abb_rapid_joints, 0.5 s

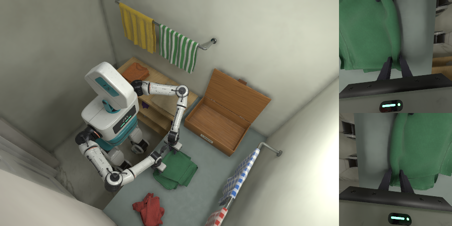R joints 96 19 -116 99 -94 64 -6, 444 -58 819, 9 0 -100, 99 -4 9, 28. L joints 98 29 -120 104 86 -62 -17, 450 124 818, 9 0 -100, -100 4 -9, 28. Torso joints 355. Base. Camera 678 -376 2303, -26 44 -86, 82 57 5
T_ROB_R: MoveAbsJ [95.6,18.5,-115.9,98.9,-93.8,64.4,-6.4], vmax, fine, tool0;
T_ROB_R: g_MoveTo 28.2;
T_ROB_L: MoveAbsJ [98.1,29.0,-119.5,103.6,85.8,-61.8,-17.2], vmax, fine, tool0;
T_ROB_L: g_MoveTo 27.7;
Set_torso [354.7];
Set_base [0.0,0.0,0.0];

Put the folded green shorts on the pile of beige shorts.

T_ROB_R: MoveAbsJ [95.2,18.4,-116.0,98.0,-94.0,64.3,-7.1], vmax, fine, tool0;
T_ROB_R: g_MoveTo 8.8;
T_ROB_L: MoveAbsJ [97.7,28.5,-119.5,102.4,86.0,-61.9,-18.0], vmax, fine, tool0;
T_ROB_L: g_MoveTo 8.8;
